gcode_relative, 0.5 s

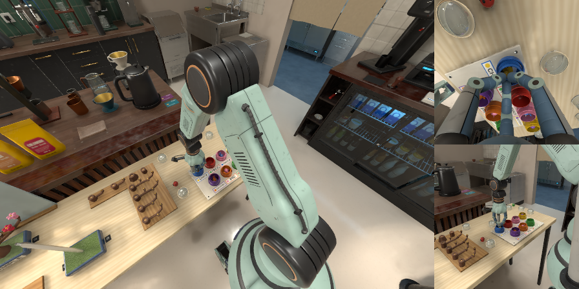R 424 42 65, 0 -1 -100, 68 -73 0, 4, tips 0 -9 147, 9 5 147, -9 5 147. Base. Camera 35 169 754, 52 -34 -78, -54 -84 0

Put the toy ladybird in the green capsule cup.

G91 G1 X0.4 Y-0.7 Z-4.8 A0.0 B0.0 C0.0 S3.1
